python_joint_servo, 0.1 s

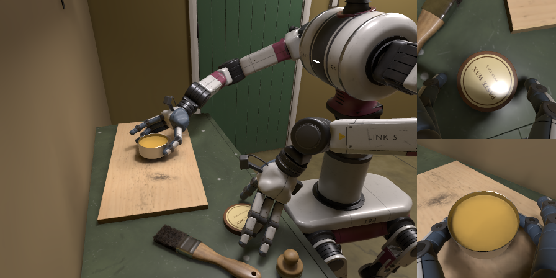R joints 73 27 106 90 33 32 -61, 735 25 51, 69 59 -42, 69 -72 11, 83, tips 0 -55 145, 23 78 145, 0 46 146, -23 79 144. L joints 126 80 50 126 -117 -49 132, 535 350 25, 50 -13 -86, -24 -97 1, 115, tips 0 67 145, 23 -104 128, 0 -65 147, -23 -104 128. Torso joints 157. Camera 701 825 483, -15 -87 -47, -98 18 -2
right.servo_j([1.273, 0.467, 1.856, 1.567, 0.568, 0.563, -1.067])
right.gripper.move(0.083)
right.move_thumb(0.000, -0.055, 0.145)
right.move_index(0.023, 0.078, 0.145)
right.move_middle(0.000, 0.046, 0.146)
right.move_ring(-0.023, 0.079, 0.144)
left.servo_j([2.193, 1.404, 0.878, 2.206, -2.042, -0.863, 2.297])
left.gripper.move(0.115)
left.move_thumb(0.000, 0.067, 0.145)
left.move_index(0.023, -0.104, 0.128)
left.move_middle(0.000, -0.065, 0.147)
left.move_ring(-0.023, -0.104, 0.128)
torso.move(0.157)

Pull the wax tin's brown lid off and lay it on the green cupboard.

right.gripper.move(0.068)
right.move_thumb(0.000, -0.016, 0.140)
right.move_middle(0.000, -0.006, 0.129)
right.move_ring(-0.023, 0.079, 0.145)
left.servo_j([2.252, 1.439, 0.903, 2.235, -1.975, -0.931, 2.251])
left.gripper.move(0.126)
left.move_thumb(0.000, 0.075, 0.146)
left.move_index(0.023, -0.103, 0.129)
left.move_middle(0.000, -0.074, 0.147)
left.move_ring(-0.023, -0.103, 0.129)
